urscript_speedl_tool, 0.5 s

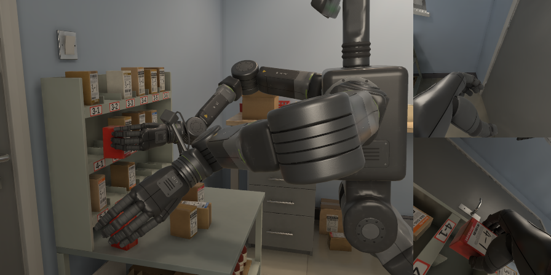R -254 222 1071, -98 0 17, -17 0 -98, 49, tips 16 12 124, 21 75 125, 4 75 125, -13 75 121, -28 90 109. L -167 276 652, -74 64 22, 28 0 96, 75, tips 15 -2 125, 21 -92 126, 4 -92 125, -13 -92 122, -28 -94 108. Base. Camera 1237, 0 19 98, 100 1 0

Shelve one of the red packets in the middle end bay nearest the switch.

speedl(in_tool([-0.001, -0.003, 0.052, 0.09, -0.01, -0.04]), a=5) # right
rq_move(166) # right
set_thumb([0.000, 0.000, 0.000]) # right
set_index([0.000, 0.000, 0.000]) # right
set_middle([0.000, 0.000, 0.000]) # right
set_ring([0.000, 0.000, 0.000]) # right
set_little([0.000, 0.000, 0.000]) # right
speedl(in_tool([0.000, 0.000, 0.000, 0.00, 0.00, 0.00]), a=5) # left
rq_move(55) # left
set_thumb([0.000, 0.000, 0.000]) # left
set_index([0.000, 0.000, 0.000]) # left
set_middle([0.000, 0.000, 0.000]) # left
set_ring([0.000, 0.000, 0.000]) # left
set_little([0.000, 0.000, 0.000]) # left
set_base([0.000, 0.000, 0.000])
